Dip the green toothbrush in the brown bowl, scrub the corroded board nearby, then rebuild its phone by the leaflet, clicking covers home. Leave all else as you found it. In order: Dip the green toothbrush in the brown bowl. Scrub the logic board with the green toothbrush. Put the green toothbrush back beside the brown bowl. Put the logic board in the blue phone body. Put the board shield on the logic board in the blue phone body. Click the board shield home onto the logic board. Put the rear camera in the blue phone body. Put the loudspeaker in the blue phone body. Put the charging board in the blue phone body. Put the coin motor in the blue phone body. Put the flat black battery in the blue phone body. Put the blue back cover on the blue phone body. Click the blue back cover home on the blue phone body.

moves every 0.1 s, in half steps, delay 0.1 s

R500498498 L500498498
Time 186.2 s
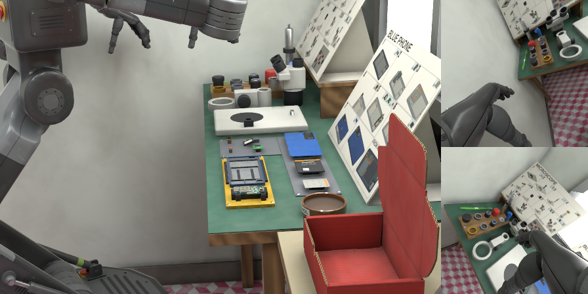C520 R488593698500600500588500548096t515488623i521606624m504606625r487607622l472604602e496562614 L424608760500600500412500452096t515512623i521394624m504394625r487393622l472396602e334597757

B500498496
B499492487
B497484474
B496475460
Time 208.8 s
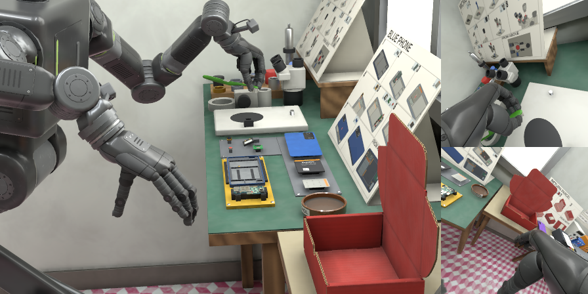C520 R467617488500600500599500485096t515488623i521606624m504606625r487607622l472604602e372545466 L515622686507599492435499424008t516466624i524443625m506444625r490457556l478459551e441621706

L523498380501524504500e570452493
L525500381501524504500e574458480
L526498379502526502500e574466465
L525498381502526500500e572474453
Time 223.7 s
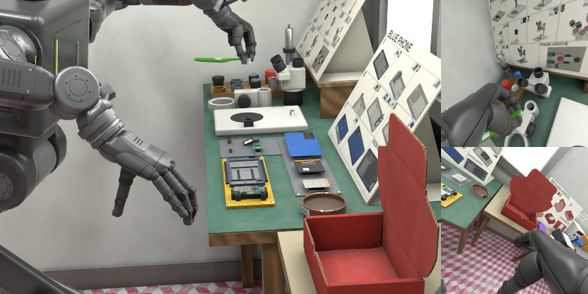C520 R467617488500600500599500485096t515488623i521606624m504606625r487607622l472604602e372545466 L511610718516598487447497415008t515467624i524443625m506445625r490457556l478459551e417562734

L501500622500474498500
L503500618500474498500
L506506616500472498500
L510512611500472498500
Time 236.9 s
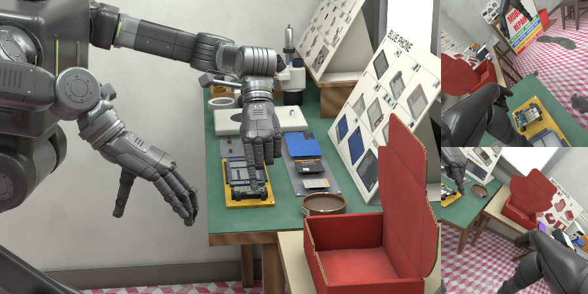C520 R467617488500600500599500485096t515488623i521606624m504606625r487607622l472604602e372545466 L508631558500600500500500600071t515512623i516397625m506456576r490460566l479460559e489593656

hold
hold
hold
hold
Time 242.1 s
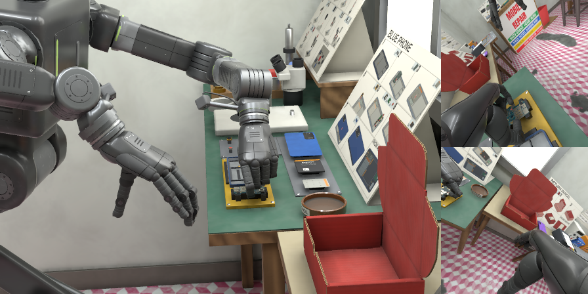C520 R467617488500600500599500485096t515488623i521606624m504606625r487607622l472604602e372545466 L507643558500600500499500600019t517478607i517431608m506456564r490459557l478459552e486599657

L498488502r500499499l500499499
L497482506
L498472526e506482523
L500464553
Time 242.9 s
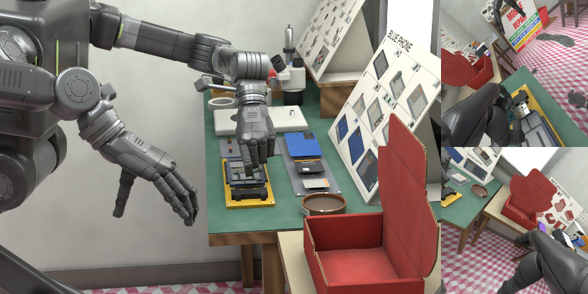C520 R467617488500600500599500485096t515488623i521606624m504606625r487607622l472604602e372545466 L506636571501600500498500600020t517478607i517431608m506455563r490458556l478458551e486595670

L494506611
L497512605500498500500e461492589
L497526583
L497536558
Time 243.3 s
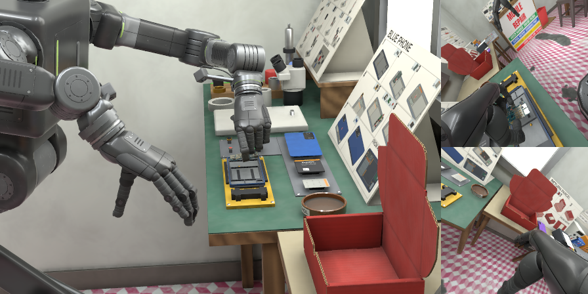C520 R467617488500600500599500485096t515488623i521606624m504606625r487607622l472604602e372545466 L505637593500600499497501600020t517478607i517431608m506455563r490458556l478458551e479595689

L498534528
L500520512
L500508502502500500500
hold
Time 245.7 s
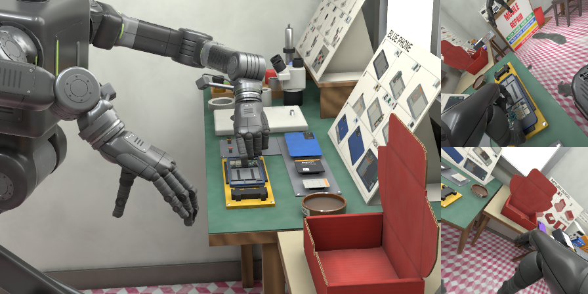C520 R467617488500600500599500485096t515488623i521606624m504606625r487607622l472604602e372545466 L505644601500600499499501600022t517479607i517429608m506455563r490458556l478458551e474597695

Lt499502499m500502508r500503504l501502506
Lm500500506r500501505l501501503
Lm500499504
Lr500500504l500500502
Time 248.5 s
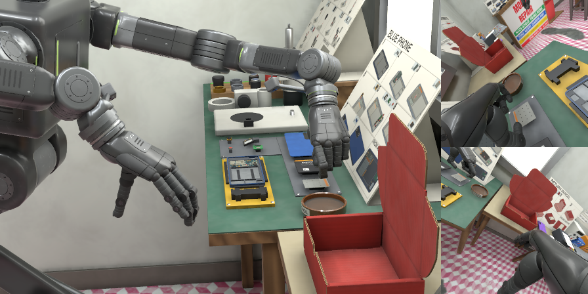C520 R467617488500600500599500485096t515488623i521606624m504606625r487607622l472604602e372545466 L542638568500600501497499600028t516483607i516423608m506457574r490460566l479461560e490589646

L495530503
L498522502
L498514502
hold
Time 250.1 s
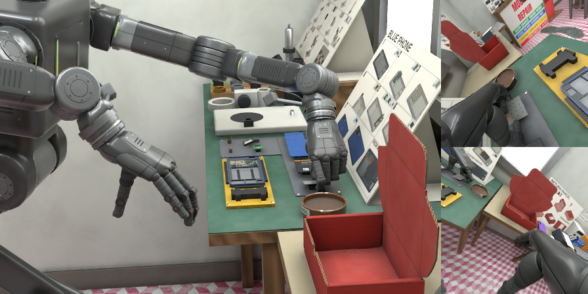C520 R467617488500600500599500485096t515488623i521606624m504606625r487607622l472604602e372545466 L541646569500600501497499600020t516478606i517430607m506457571r490460563l479461557e488593646

Lm500500497r500500497l500499498
Lt500497500i500503500m500500497r500500497l500500498
L498498502t500497500i500503500m500500497l500500498
Lt501496499m500500497r500499498l500499498
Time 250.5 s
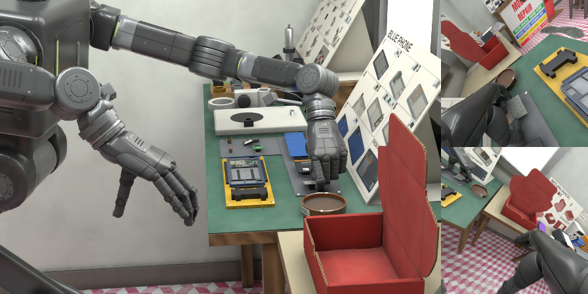C520 R467617488500600500599500485096t515488623i521606624m504606625r487607622l472604602e372545466 L542646569500600501497499600017t517476606i518432607m506456568r490460560l479459554e488593646

Li501503499m500499498
Lt501496499i501503499
Lr499499499
Li500503499
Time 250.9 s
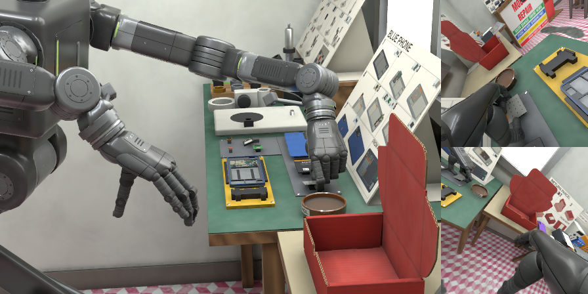C520 R467617488500600500599500485096t515488623i521606624m504606625r487607622l472604602e372545466 L542646569500600501497499600015t517475606i518434607m506456565r490459558l478459552e488593646

hold
L498498500r500499500
L498490500t499501500i500499500m500500502r500500502l501501501
L498482500t498506501i499493500m500502504r500500504l501501503
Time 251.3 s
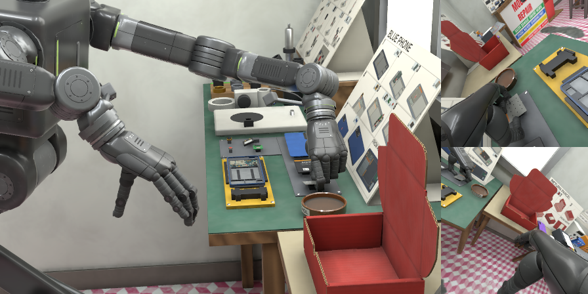C520 R467617488500600500599500485096t515488623i521606624m504606625r487607622l472604602e372545466 L542646569500600501497499600014t518473606i517434607m506455565r490458557l478458552e488593646

L500470502t497509502i499489500m500503506r500502507l501502506
L504464503t499509501i499490500m500501507l500501504
L506464503r500501505l500500503
L504468501r500500502l500500502
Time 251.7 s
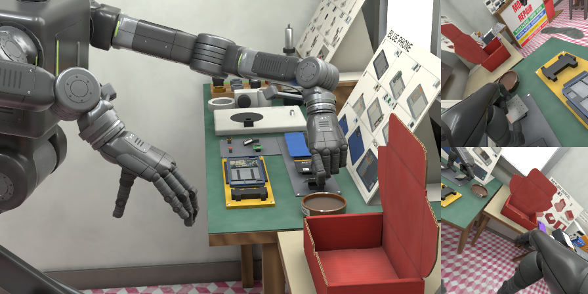C520 R467617488500600500599500485096t515488623i521606624m504606625r487607622l472604602e372545466 L542641568500600501497499600025t515482607i516424607m506458571r490460564l479460558e489591646

Lm500499501
L500494502
L500502502
hold
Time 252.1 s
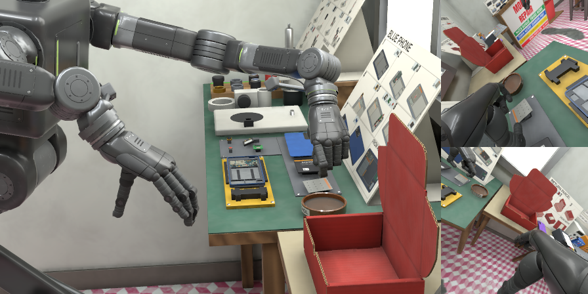C520 R467617488500600500599500485096t515488623i521606624m504606625r487607622l472604602e372545466 L542638568500600501497499600029t516484607i516423607m506457574r490460566l478460559e490589646

hold
hold
L494502515506494501500
L492508527512488500500e504494525
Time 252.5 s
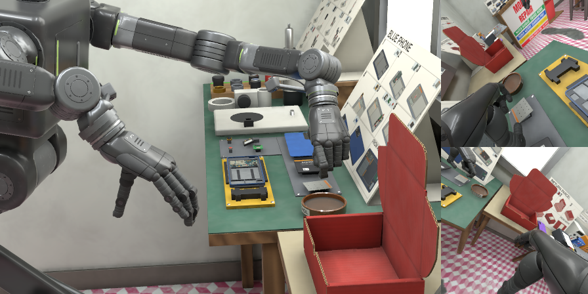C520 R467617488500600500599500485096t515488623i521606624m504606625r487607622l472604602e372545466 L543638568500600501497499600029t516484607i516423607m506456574r490460566l478460559e490589646

L488512537516484501500
L491510533514484500500
L493508521510490502500
L496508510
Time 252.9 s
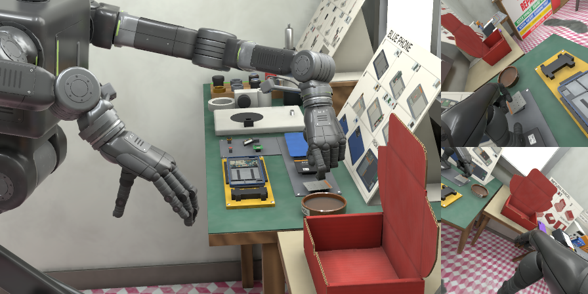C520 R467617488500600500599500485096t515488623i521606624m504606625r487607622l472604602e372545466 L541640575499599511487489599030t516484607i516423607m506456574r490460566l478460559e490589652

hold
hold
hold
hold
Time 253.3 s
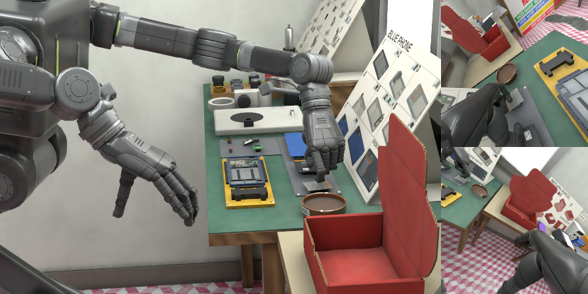C520 R467617488500600500599500485096t515488623i521606624m504606625r487607622l472604602e372545466 L541642575498599512487488598030t516484607i516423607m506456574r490460566l478460559e490589651

L498502502
L498508502
L498512502
L500512502
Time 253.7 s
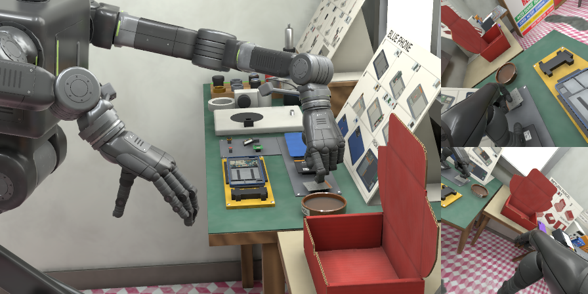C520 R467617488500600500599500485096t515488623i521606624m504606625r487607622l472604602e372545466 L540642575498599512487488598030t516484607i516423607m506456574r490460566l478460559e490589651

L500508502
L498496502
hold
Li499499502
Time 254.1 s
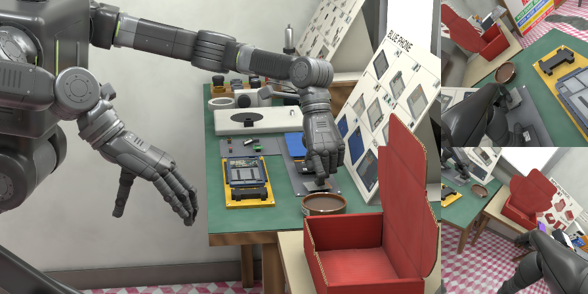C520 R467617488500600500599500485096t515488623i521606624m504606625r487607622l472604602e372545466 L540644575498599512487488598029t516484607i516423606m506456574r490460566l478460559e490590651

L500498502i499500501
hold
hold
L499500506
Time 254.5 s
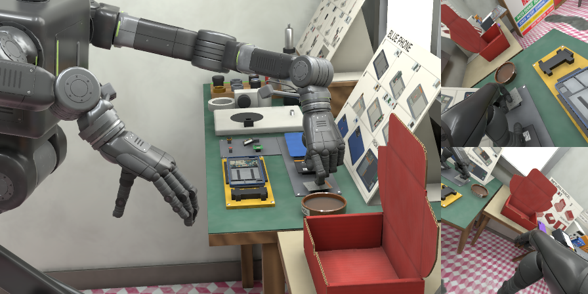C520 R467617488500600500599500485096t515488623i521606624m504606625r487607622l472604602e372545466 L540643575498599512487488598029t516484607i516423608m506456574r490460566l478460559e490590651

L499500508
L498500512i500499500
L496500514
L495500515
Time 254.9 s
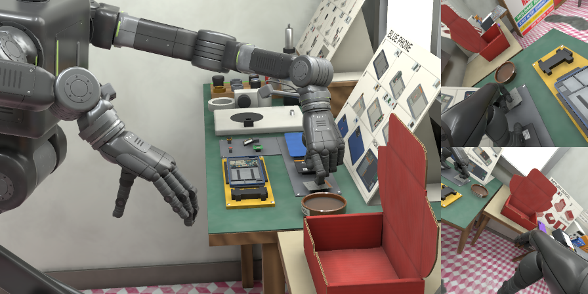C520 R467617488500600500599500485096t515488623i521606624m504606625r487607622l472604602e372545466 L540643576498599512487488598030t516484607i516423608m506456574r490460566l478460559e490590652

L498498514
L499492508
L500486500498500500500
L503476482492498499500
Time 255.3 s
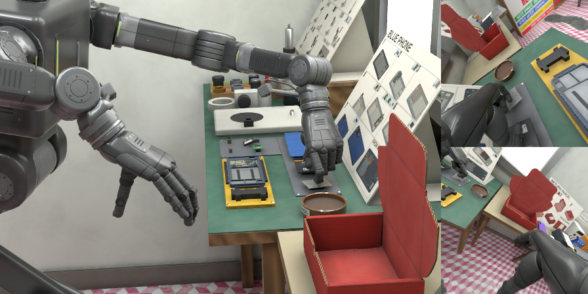C520 R467617488500600500599500485096t515488623i521606624m504606625r487607622l472604602e372545466 L540643578498599512487488598030t516484607i516422608m506456574r490460566l478460559e490590654

L508474465488494498500i500501500
L509474455486494498500
L509478459486496498500
L506488475490498498500
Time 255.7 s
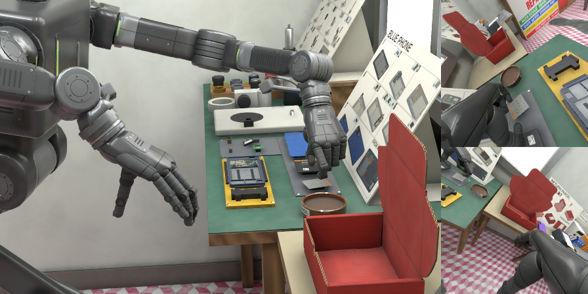C520 R467617488500600500599500485096t515488623i521606624m504606625r487607622l472604602e372545466 L542639572499600506484494598030t516484607i516423608m506456574r490460566l478460559e490590651

hold
L500502502
hold
hold
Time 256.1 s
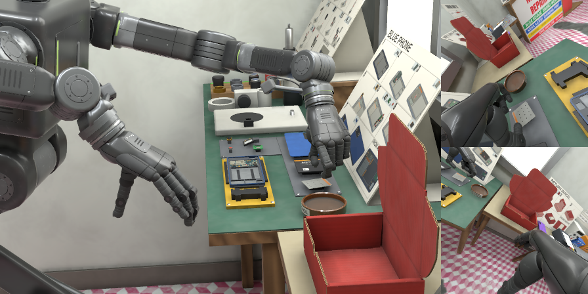C520 R467617488500600500599500485096t515488623i521606624m504606625r487607622l472604602e372545466 L543638568499600502483498599029t516484607i516423608m506456574r490460566l478460559e490590649

hold
L496508501500490498500
L491518503500484498500
L491530505500484500500
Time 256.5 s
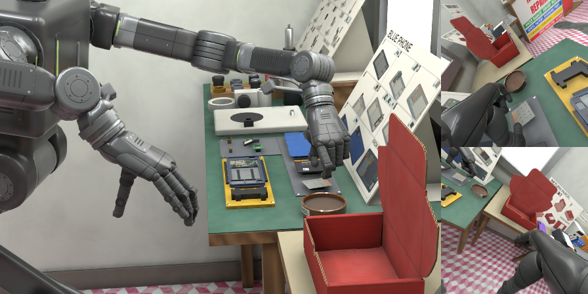C520 R467617488500600500599500485096t515488623i521606624m504606625r487607622l472604602e372545466 L543639569499600502481498598029t516484607i516423608m506456574r490460566l478460559e490590650

L495530503498490500500
L498526502500494500500
L498516502
hold
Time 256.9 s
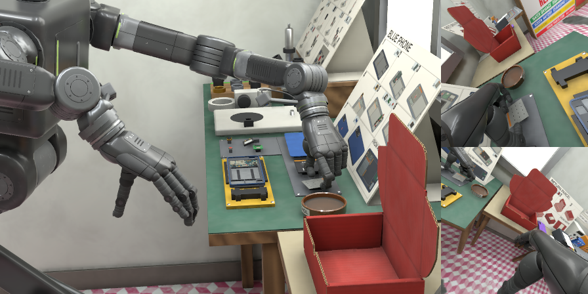C520 R467617488500600500599500485096t515488623i521606624m504606625r487607622l472604602e372545466 L542645569499600502473498596029t516484607i516423608m506456574r490460566l478460559e489594652

L498500502
hold
hold
hold
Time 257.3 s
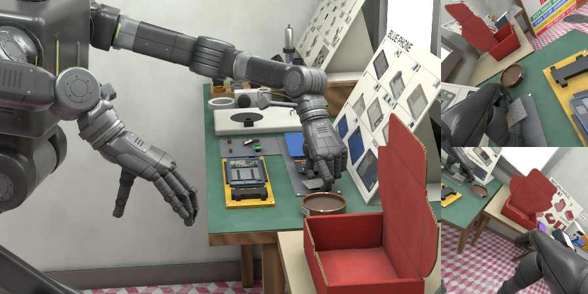C520 R467617488500600500599500485096t515488623i521606624m504606625r487607622l472604602e372545466 L542646569500600502473498596029t516484607i516423608m506456574r490460566l478460559e488594652

L498496502
hold
hold
hold
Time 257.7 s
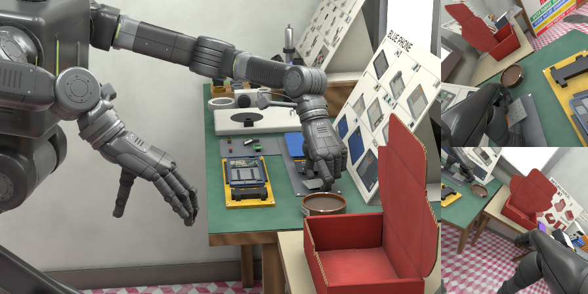C520 R467617488500600500599500485096t515488623i521606624m504606625r487607622l472604602e372545466 L541646569499600502473498596029t516484607i516423608m506456574r490460566l478460559e488594652

Lt500497500i500503500
Lt501495499i501505500
Li501505500
Lt501496500i501505500
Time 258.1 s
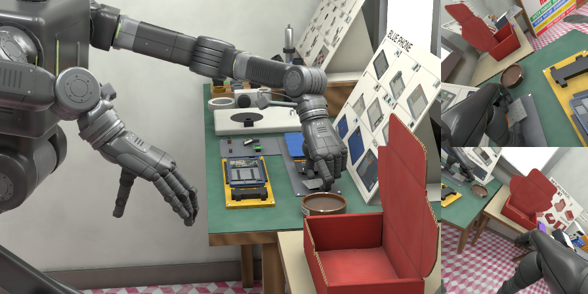C520 R467617488500600500599500485096t515488623i521606624m504606625r487607622l472604602e372545466 L541646569500600502473498596026t516482607i516425608m506456574r490460566l478460559e488594652

Lt499500500i500501499
Lt499498499i500503498m500500498r500500498l501500498
Lt500497499m500500497r500500497
L500498502t501496499i501504499m500500497l501500497
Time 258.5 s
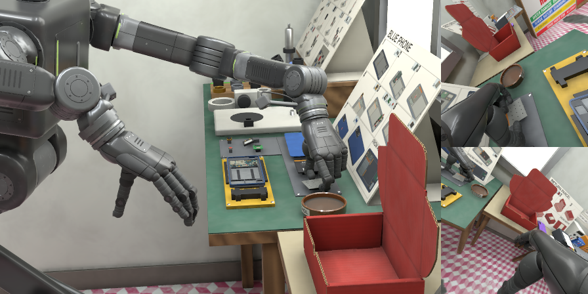C520 R467617488500600500599500485096t515488623i521606624m504606625r487607622l472604602e372545466 L541645569500600502473498596024t516481607i517427607m506456574r490460565l479460559e488594652

Lm500500497r500500497
Lm500500497r500500497l500500498
Lt500496500i500504500m500500497l500500498
Lm500500497r500500497l500500498
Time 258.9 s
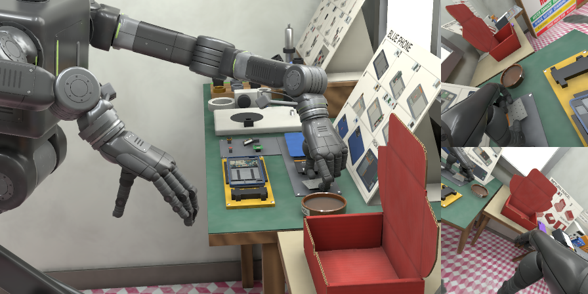C520 R467617488500600500599500485096t515488623i521606624m504606625r487607622l472604602e372545466 L542645569500600502473498596022t517479606i517428607m506456569r490460562l479460556e488594652

hold
L498500502m500500497r500499498l500499498
L500498502
hold
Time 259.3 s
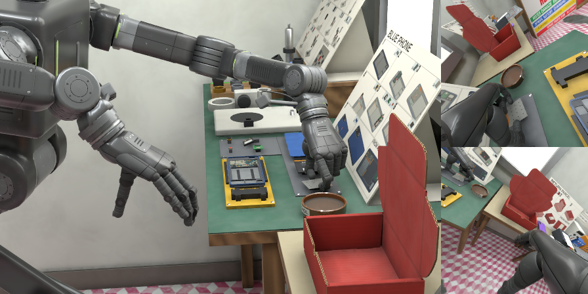C520 R467617488500600500599500485096t515488623i521606624m504606625r487607622l472604602e372545466 L541645569500600502473498596022t516479607i517429607m506456566r490460559l479460554e488594652

L500496502t501497499m500499499r500499499l500499499
L498494502
L498490502
L498482502
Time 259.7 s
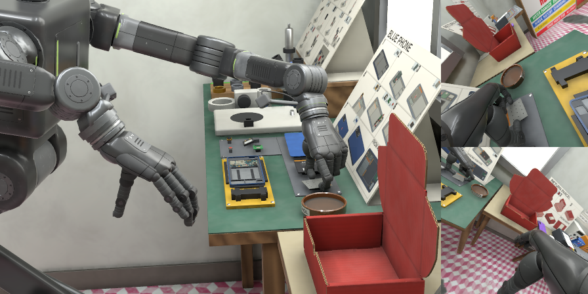C520 R467617488500600500599500485096t515488623i521606624m504606625r487607622l472604602e372545466 L542645569499600502473498596022t517479607i517429608m506456564r490459558l478459552e489594652

L491474509e503486519
L474464522498502500500e503484543
L453466541498506500500
L434476556498512500500
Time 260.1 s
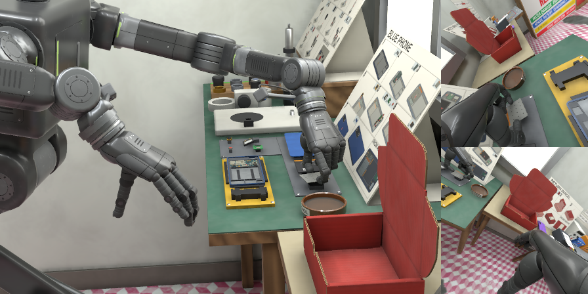C520 R467617488500600500599500485096t515488623i521606624m504606625r487607622l472604602e372545466 L540641570500600502473498596022t517479607i517429608m506455564r490459558l478458552e489592655

L423490565500514500500
L418496568500514502500
L416498570500514502500
L416500568498514502500
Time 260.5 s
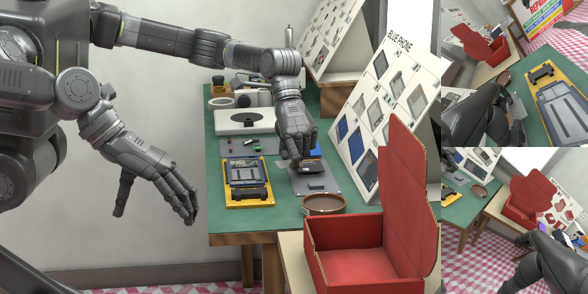C520 R467617488500600500599500485096t515488623i521606624m504606625r487607622l472604602e372545466 L526637581501600501481499598022t517479607i517429608m506455564r490459558l478459552e486593673

L416502568498516502500e466502584
L418506566500516502500
L430514560500512502500
L444526546500508502500
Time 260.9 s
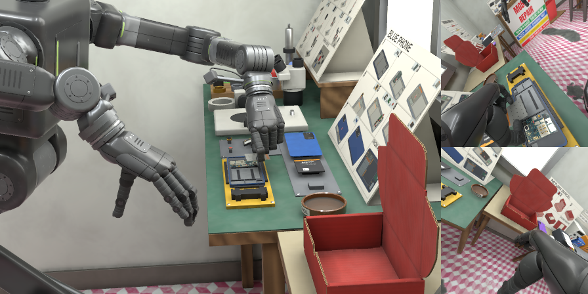C520 R467617488500600500599500485096t515488623i521606624m504606625r487607622l472604602e372545466 L511638594501600500491500600022t517479607i517429608m506455564r490459558l478459552e480594689

L465530529
L484524514
L497512506
L500504502
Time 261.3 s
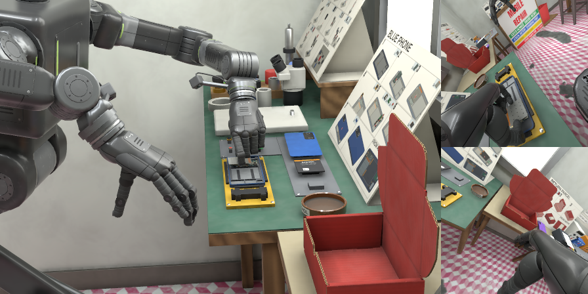C520 R467617488500600500599500485096t515488623i521606624m504606625r487607622l472604602e372545466 L503643600500600500494500600022t517479607i517429608m506455564r490459558l478459552e474596696

hold
hold
hold
hold
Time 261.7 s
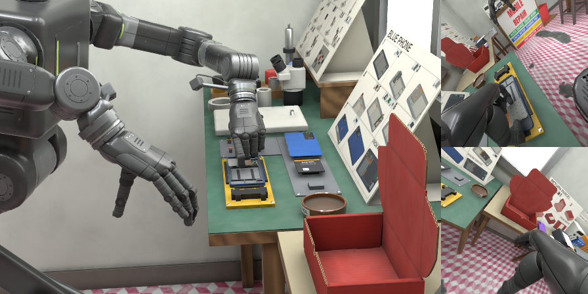C520 R467617488500600500599500485096t515488623i521606624m504606625r487607622l472604602e372545466 L503644600500600500494500600022t517479607i517429608m506455564r490459558l478459552e474596696

hold
hold
L502498502
L503498505
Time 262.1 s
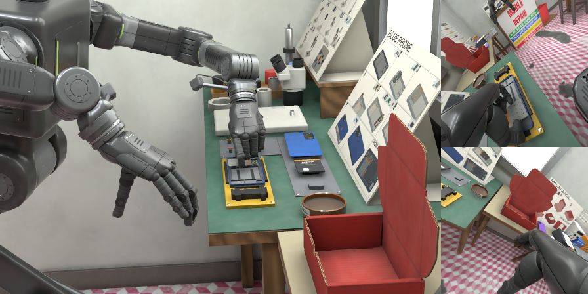C520 R467617488500600500599500485096t515488623i521606624m504606625r487607622l472604602e372545466 L503644600500600500494500600022t517479607i517429608m506455564r490459558l478459552e474596696

L503500505
hold
hold
hold
